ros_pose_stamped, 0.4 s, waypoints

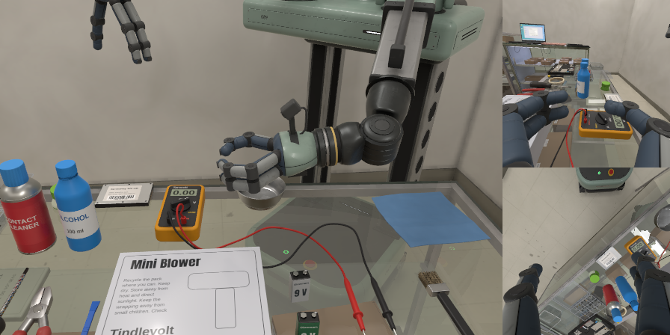R 652 -178 257, 0 0 -100, 0 100 0, 126, tips 0 -75 146, 12 74 147, -12 74 147. L 714 149 149, 66 -74 -14, -75 -66 0, 46, tips 0 32 129, 12 -31 131, -12 -31 131. Camera 1095 526 444, -67 -55 -50, -64 77 0
right_pose: {position: {x: 0.6517, y: -0.1777, z: 0.2569}, orientation: {x: 0.000, y: -1.000, z: 0.000, w: 0.000}}
right_gripper: {position: 0.1261}
right_thumb: {thumb_x: 0.0000, thumb_y: -0.0749, thumb_z: 0.1456}
right_index: {index_x: 0.0115, index_y: 0.0736, index_z: 0.1467}
right_middle: {middle_x: -0.0115, middle_y: 0.0736, middle_z: 0.1467}
left_pose: {position: {x: 0.7144, y: 0.1491, z: 0.1491}, orientation: {x: 0.687, y: -0.309, z: 0.600, w: 0.269}}
left_gripper: {position: 0.0463}
left_thumb: {thumb_x: 0.0000, thumb_y: 0.0324, thumb_z: 0.1294}
left_index: {index_x: 0.0115, index_y: -0.0313, index_z: 0.1307}
left_middle: {middle_x: -0.0115, middle_y: -0.0307, middle_z: 0.1306}

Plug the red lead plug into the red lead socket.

finished: true
